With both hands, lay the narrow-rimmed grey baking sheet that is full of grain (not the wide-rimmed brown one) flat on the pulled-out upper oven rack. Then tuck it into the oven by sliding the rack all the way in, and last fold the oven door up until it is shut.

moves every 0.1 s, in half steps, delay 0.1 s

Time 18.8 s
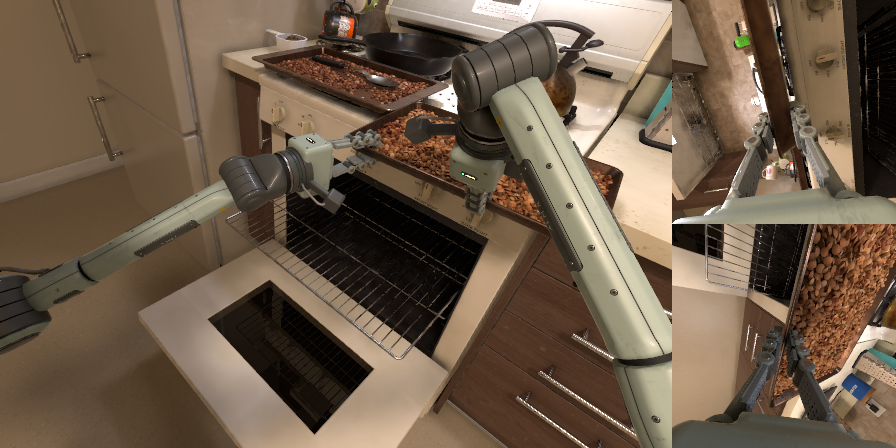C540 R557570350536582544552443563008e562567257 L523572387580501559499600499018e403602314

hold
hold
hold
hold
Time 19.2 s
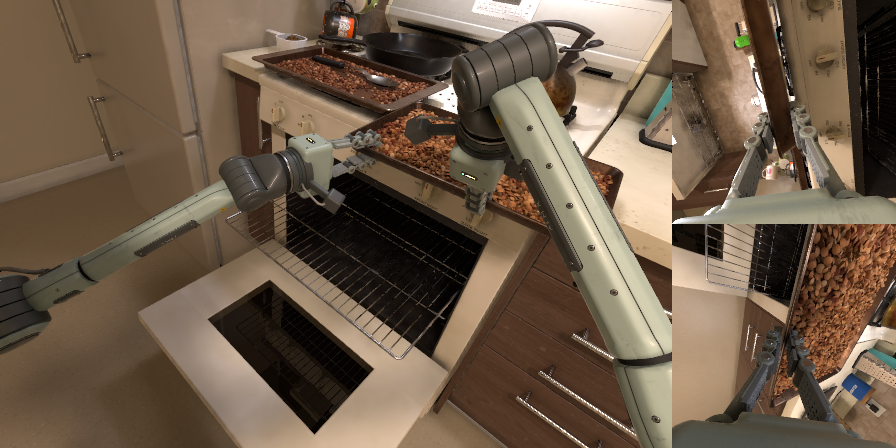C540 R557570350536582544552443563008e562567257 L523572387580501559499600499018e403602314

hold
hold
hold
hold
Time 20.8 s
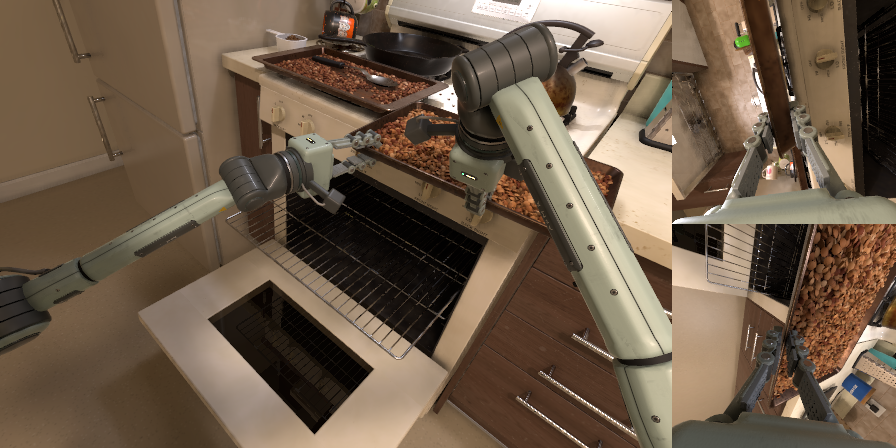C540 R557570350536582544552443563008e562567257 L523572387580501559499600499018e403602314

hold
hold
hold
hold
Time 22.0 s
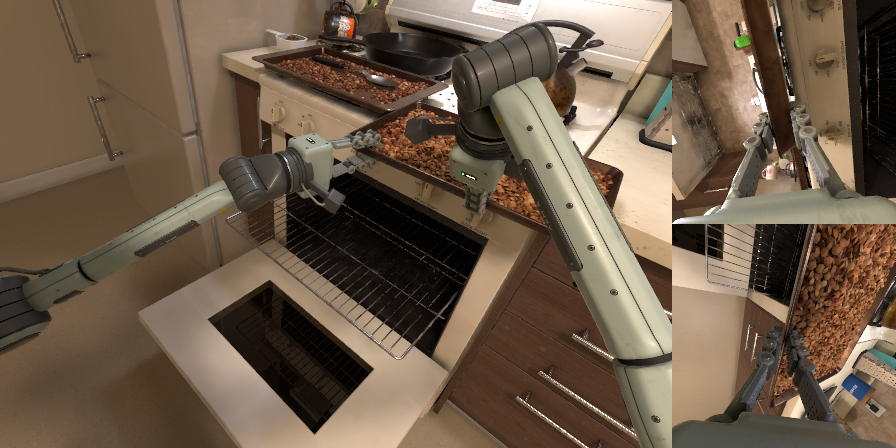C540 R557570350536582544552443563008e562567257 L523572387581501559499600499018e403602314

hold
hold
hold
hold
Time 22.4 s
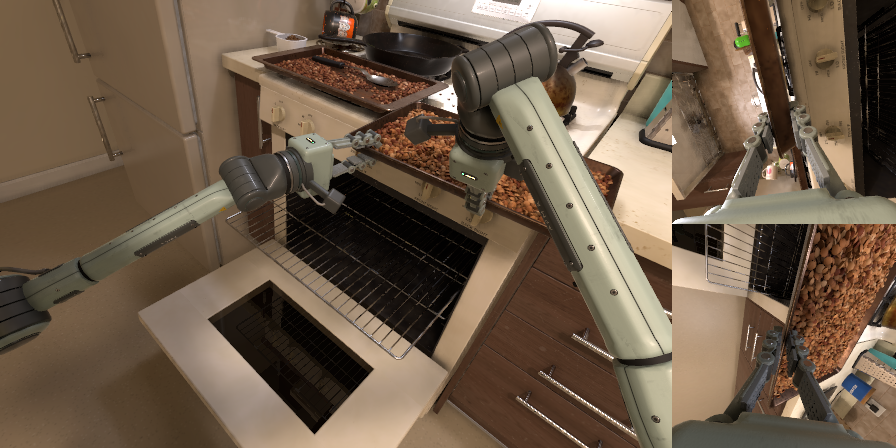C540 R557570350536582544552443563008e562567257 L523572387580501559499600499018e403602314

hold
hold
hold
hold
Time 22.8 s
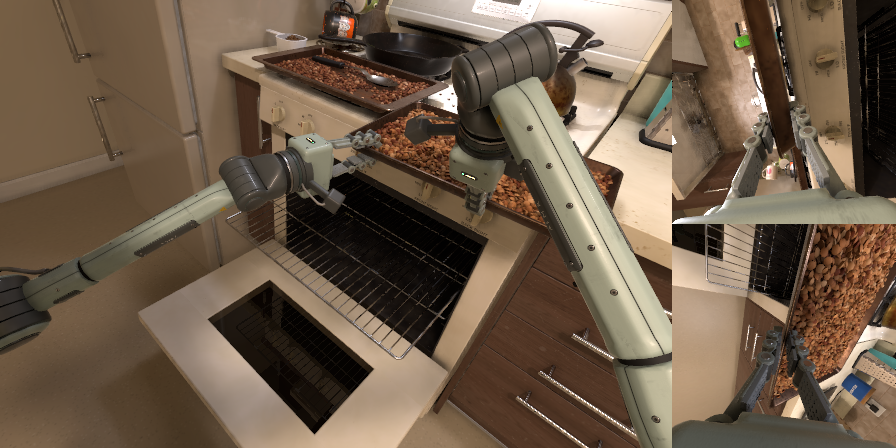C540 R557570350536582544552443563008e562567257 L523572387580501559499600499018e403602314

hold
hold
hold
hold
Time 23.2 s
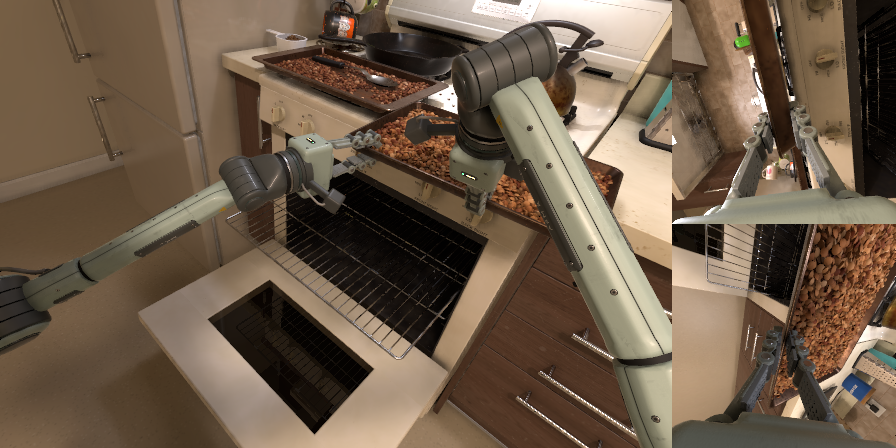C540 R557570350536582544552443563008e562567257 L523572387580501559499600499018e403602314

hold
hold
hold
hold
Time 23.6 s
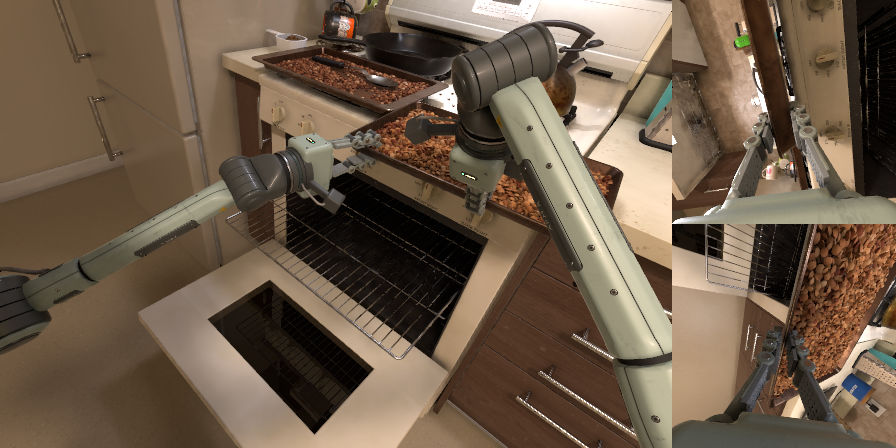C540 R557570350536582544552443563008e562567257 L523572387580501559499600499018e403602314

hold
hold
hold
hold
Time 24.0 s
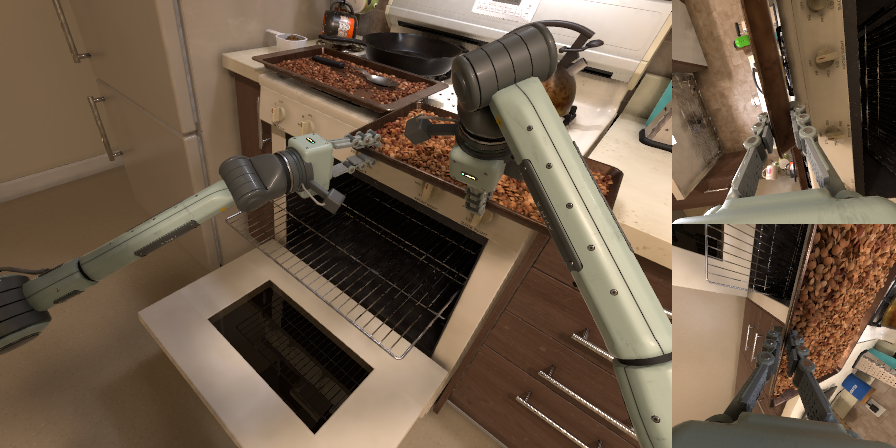C540 R557570350536582544552443563008e562567257 L523572387580501559499600499018e403602314

hold
hold
hold
hold
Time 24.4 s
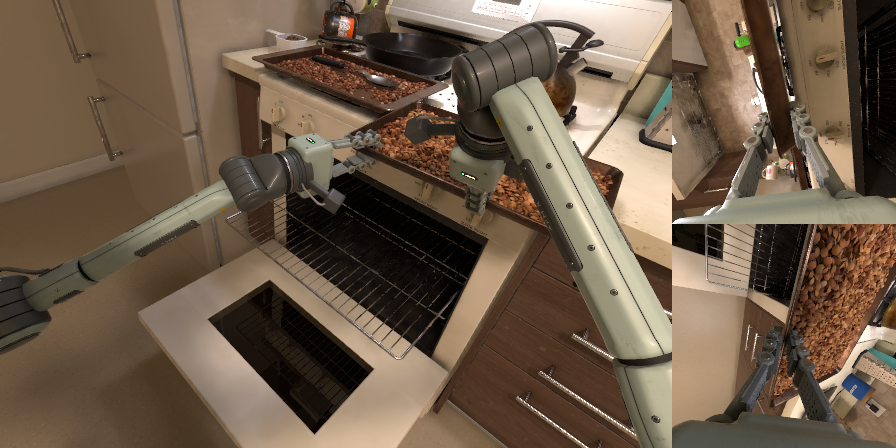C540 R557570350536582544552443563008e562567257 L523572387580501559499600499018e403602314

hold
hold
hold
hold
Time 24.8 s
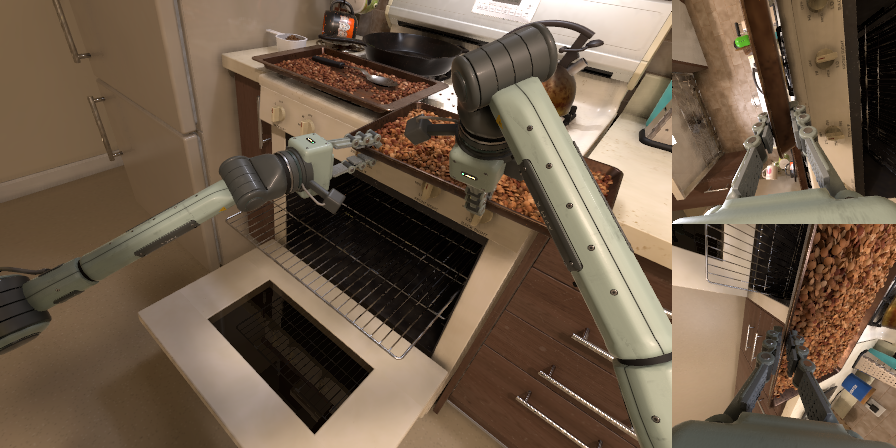C540 R557570350536582544552443563008e562567257 L523572387580501559499600499018e403602314

hold
hold
hold
hold
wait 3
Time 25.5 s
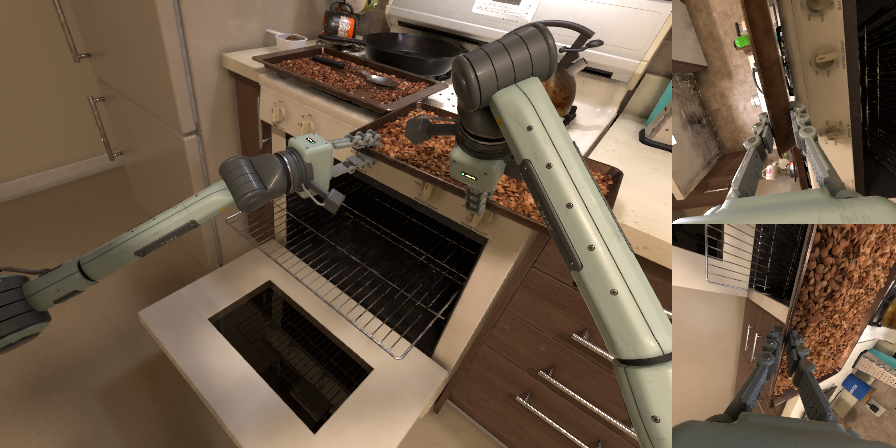C540 R557570350536582544552443563008e562567257 L523572387580501559499600499018e403602314

hold
hold
hold
hold
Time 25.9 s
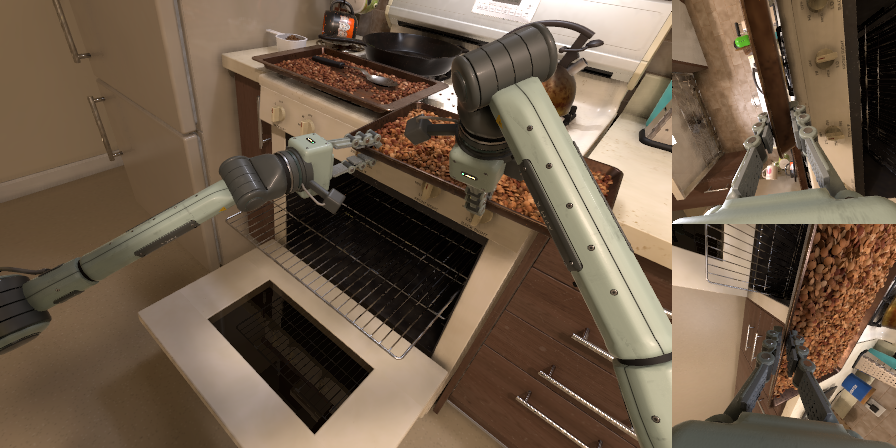C540 R557570350536582544552443563008e562567257 L523572387580501559499600499018e403602314

hold
hold
hold
hold
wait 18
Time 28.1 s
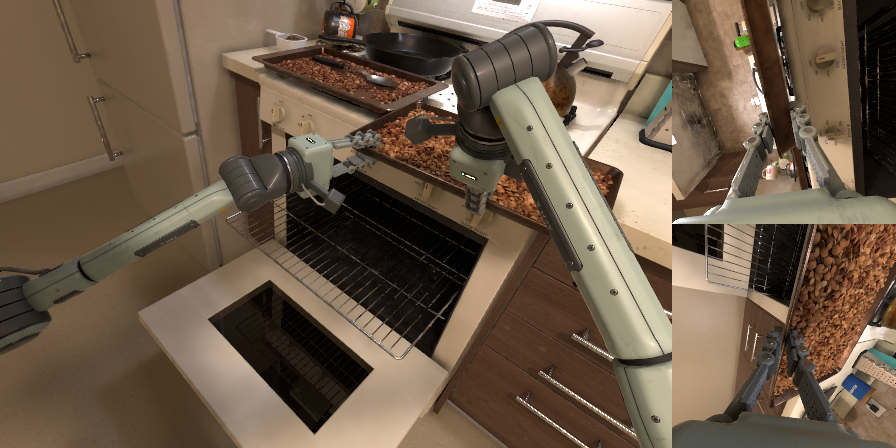C540 R557570350536582544552443563008e562567257 L523572387580501559499600499018e403602314

hold
hold
hold
hold
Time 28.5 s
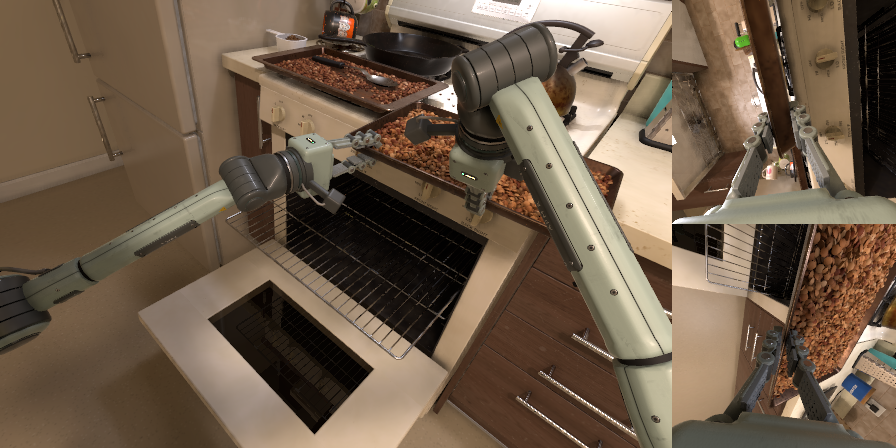C540 R557570350536582544552443563008e562567257 L523572387580501559499600499018e403602314

hold
hold
hold
hold
hold
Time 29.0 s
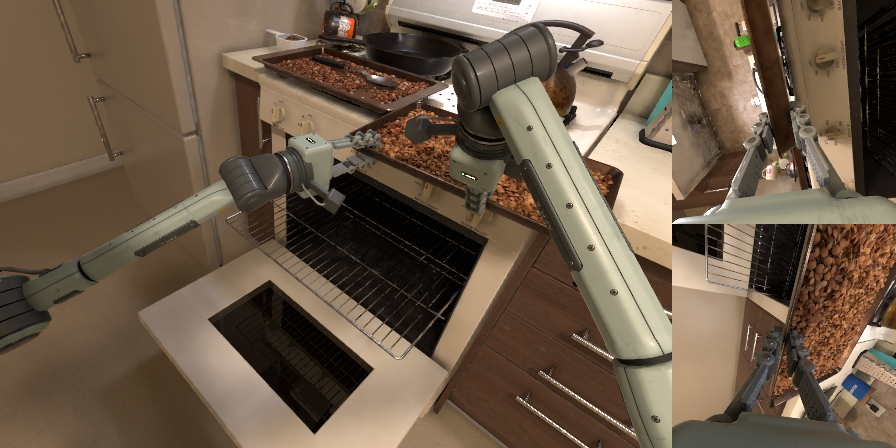C540 R557570350536582544552443563008e562567257 L523572387580501559499600499018e403602314

hold
hold
hold
hold
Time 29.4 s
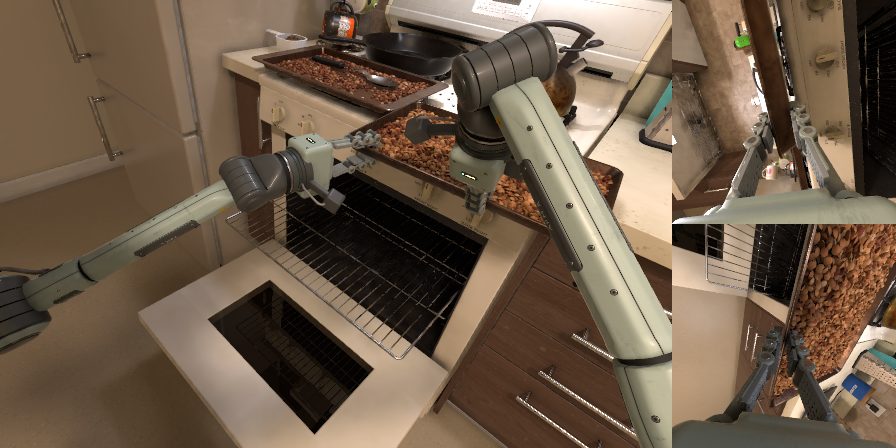C540 R557570350536582544552443563008e562567257 L523572387580501559499600499018e403602314

hold
hold
L498496499
R498492499 L498494499
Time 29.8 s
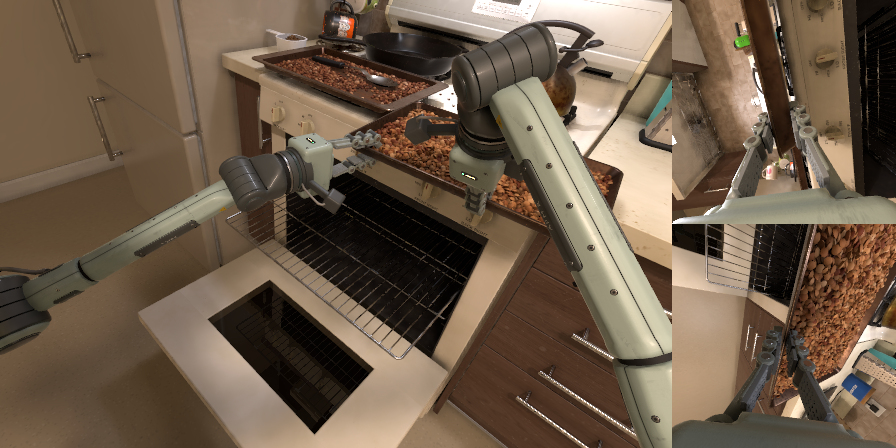C540 R557570350536582544552443563008e562567257 L523572387580501559499600499018e403602314

R498486499503502495500 L498490499501502498500
R495482497 L498484499503502497500
R493476496505504495500 L496476499503504497500
R488470494505504495500 L493472497505504497500
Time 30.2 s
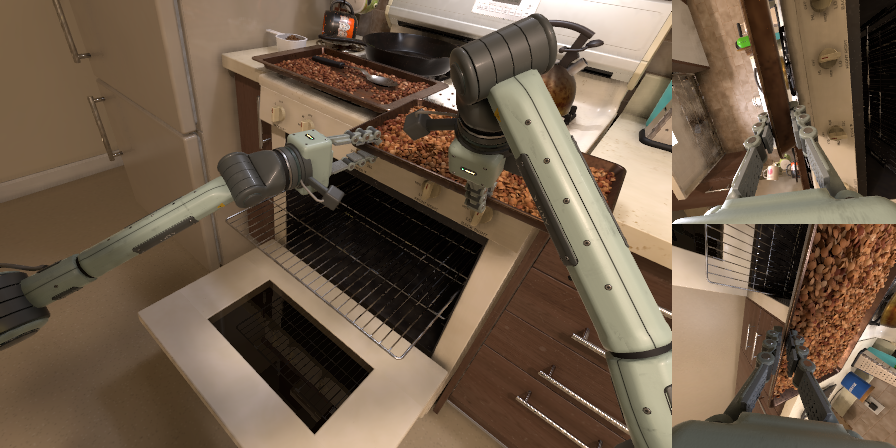C540 R557568349537582544552442563008e561567259 L523570387581501558499600500018e403601315

R485470497505504495500 L487470499505504495500
R479472497505504495500 L481472498
R469474499505502495500 L471476499503502497500
R461480499 L461482499
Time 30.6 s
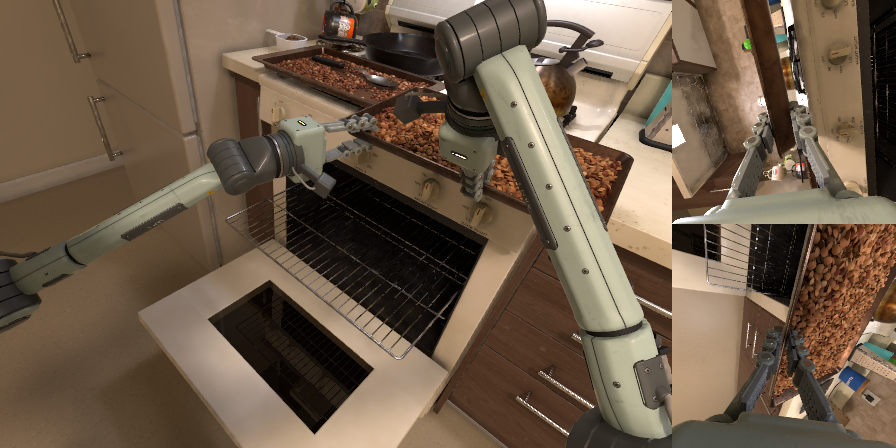C540 R552562349539580544553441560008e560570267 L519564387583499556501600501018e398598318

R451488501 L451488499503500495500
R445492503503498497500 L444492497
R441490501 L438494498503498497500
R440494500503498497500 L438496498
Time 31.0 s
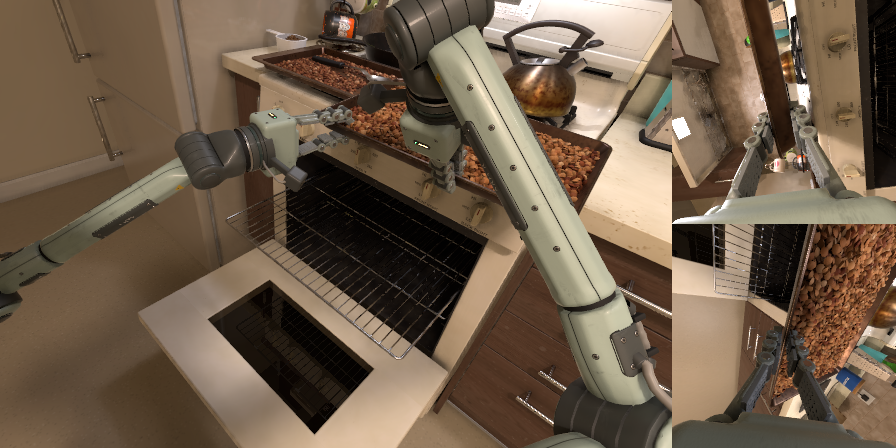C540 R540561349539580545552440561008e559564270 L506562387582498558501600502018e388602319

R438496500e495462505 L436498497501498498500
R436498499504498499500e494462508 L433502495
R431498496e491464514 L431502494
R426502493e486460520 L429504494
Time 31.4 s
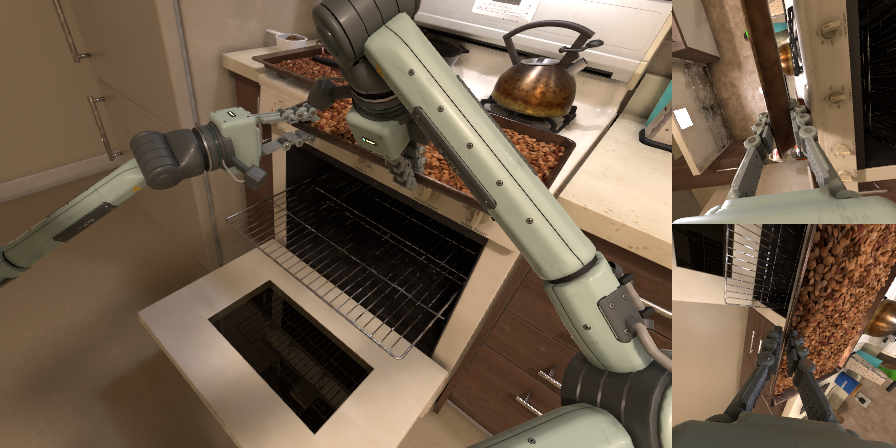C540 R526561349539580546551440562008e557557273 L492563386581498559501600502018e375607320

R424504489502502500500e488458519 L426506491500502500500
R423504487e483456524 L425508489
R421506486502502500500e478456530 L425510489500502500500
R423506485502502500500e475458533 L425510489
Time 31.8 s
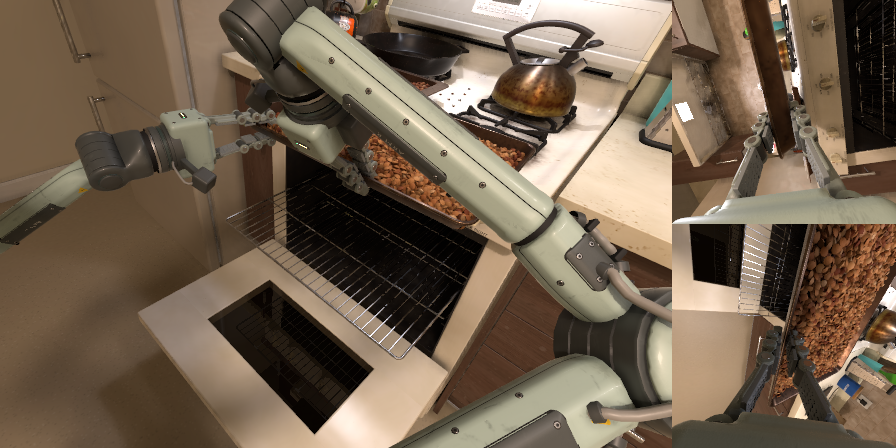C540 R509563346539581545552441562008e553547279 L475565383582500558500600500018e358609318

R427506486502502500500e472456531 L432508489502502500500
R435504486502502500500e472452523 L440506489
R448502489502502500500e475454514 L453506491501502498500
R461500493502502500500e481460506 L466504494
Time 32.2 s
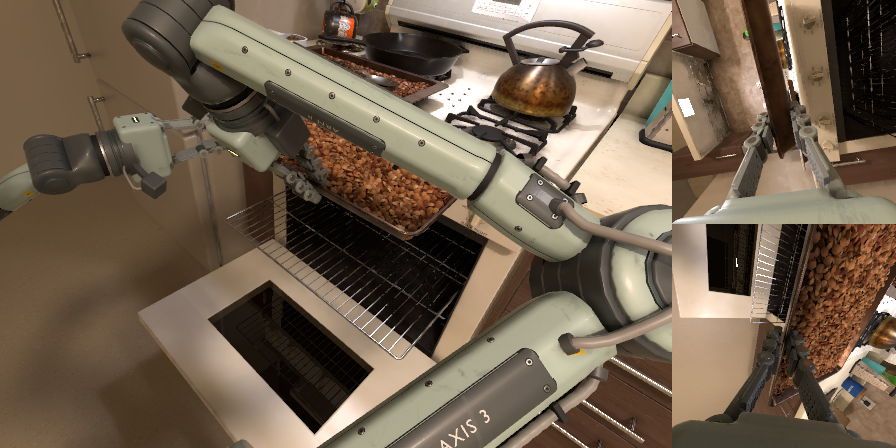C540 R496565343539581543553442562008e549540284 L463567381583500556500600500018e347609316

R476498495e488472501 L479502497502500500500
R489498496e493482497 L489500498
R496496499e497490497
hold
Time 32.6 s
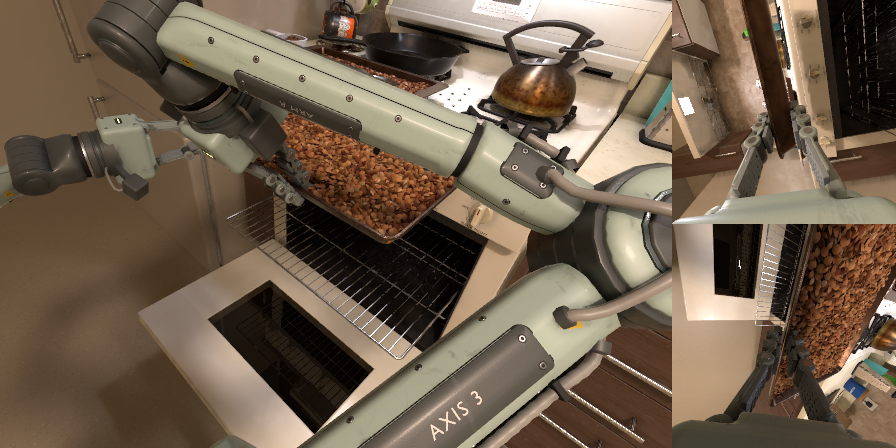C540 R492566343538582543554443562008e545534284 L459567381583501556499600500018e341609315

hold
hold
L500498498
hold
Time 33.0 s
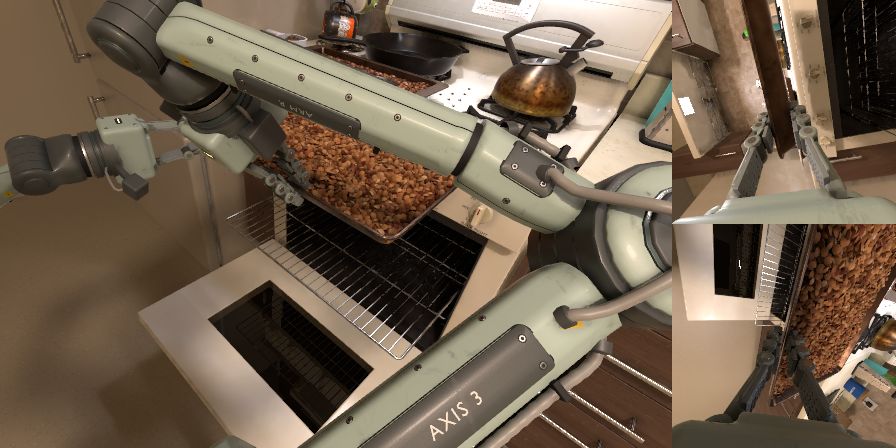C540 R492566343538582543554443562008e545533284 L459567381583501556499600500018e341609315

hold
hold
hold
hold
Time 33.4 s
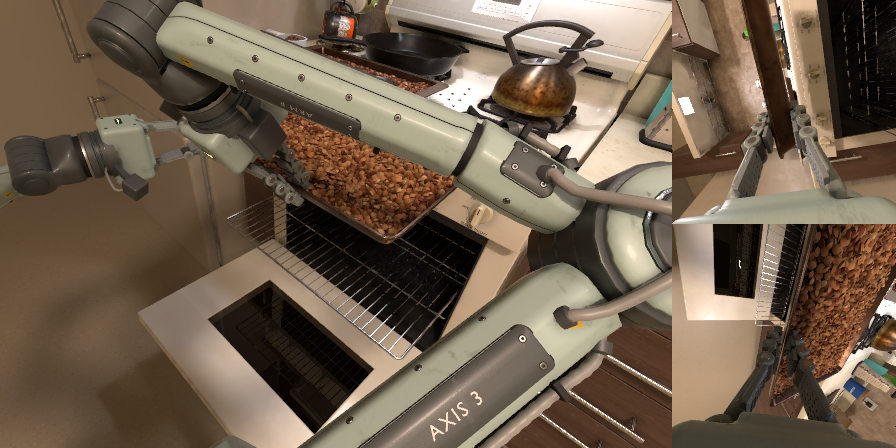C540 R492566343538582543554443562008e545533284 L459567381583501556499600499018e341609315

hold
hold
hold
hold
hold
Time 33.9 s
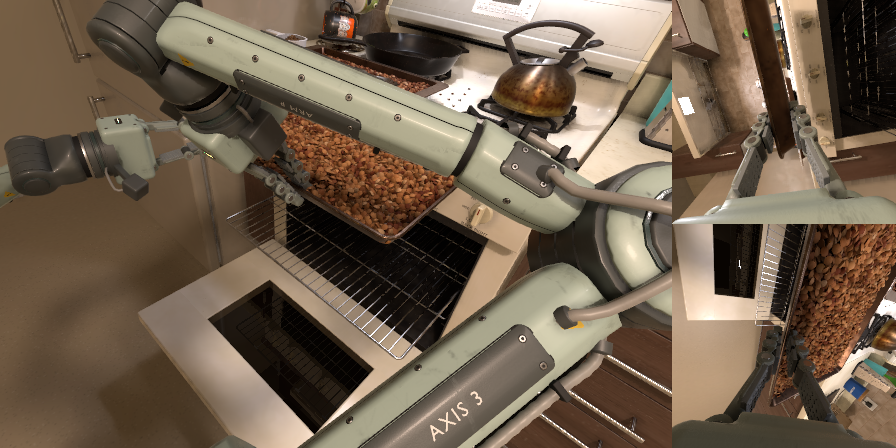C540 R492566343538582543554443562008e545533284 L459567381583501556499600500018e341609315

hold
hold
hold
hold
hold
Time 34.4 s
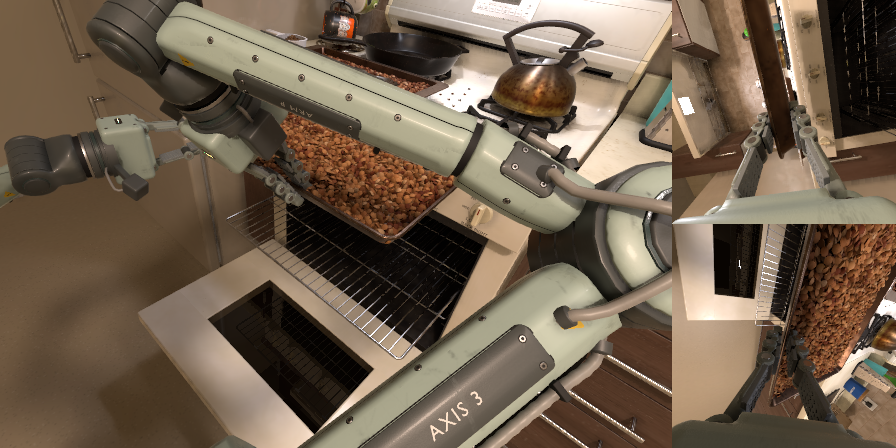C540 R492566343538582543554443562008e545533284 L459567381583501556499600500018e341609315

hold
hold
hold
hold
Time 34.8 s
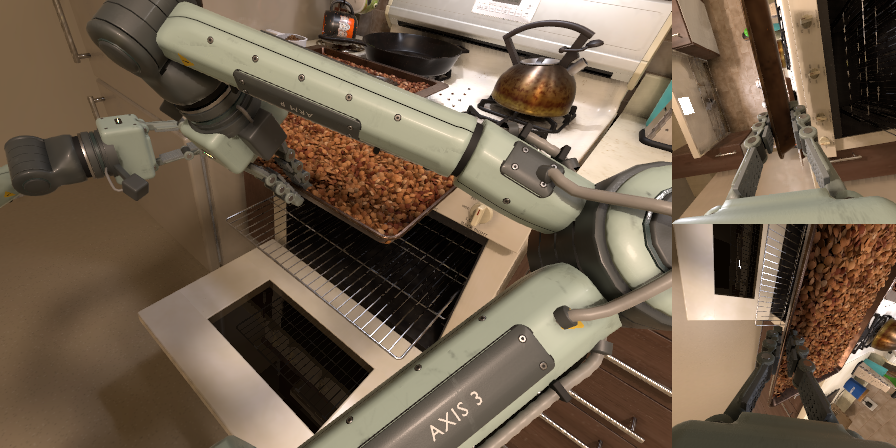C540 R492566343538582543554443562008e545533284 L459567381583501556499600500018e341609315

hold
hold
hold
hold
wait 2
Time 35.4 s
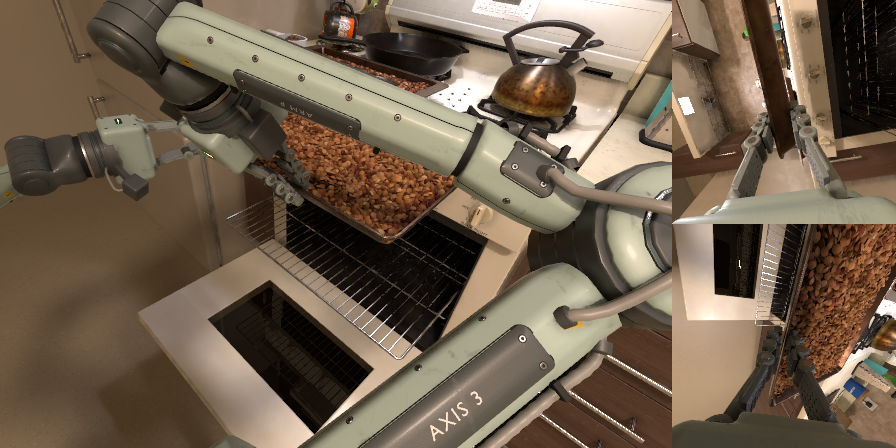C540 R492566343538582543554443562008e545533284 L459567381583501556499600499018e341609315

hold
hold
hold
hold
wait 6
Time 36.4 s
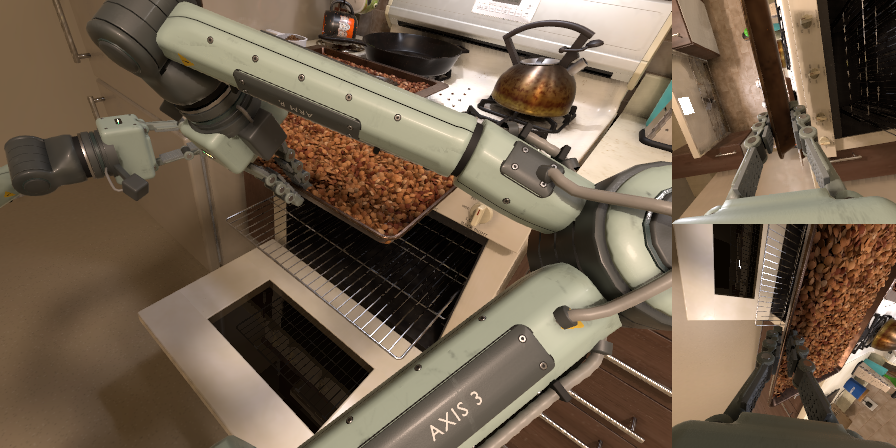C540 R492566343538582543554443562008e545533284 L459567381583501556499600500018e341609315

hold
hold
hold
hold
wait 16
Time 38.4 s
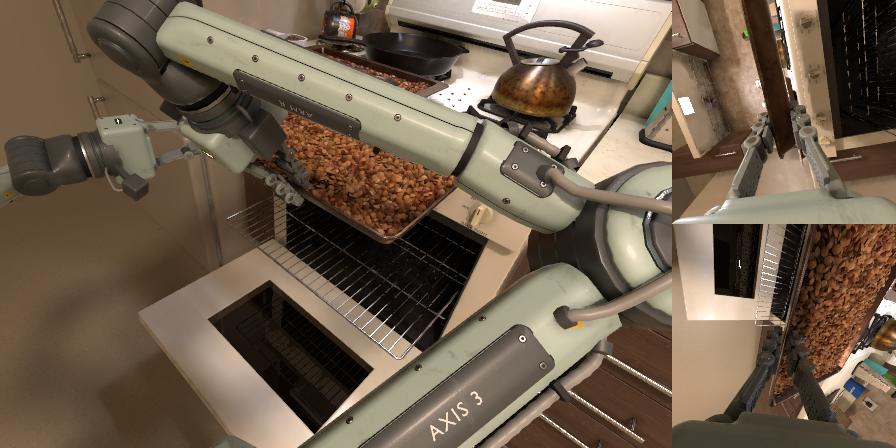C540 R492566343538582543554443562008e545533284 L459567381583501556499600500018e341609315

hold
hold
hold
hold
hold
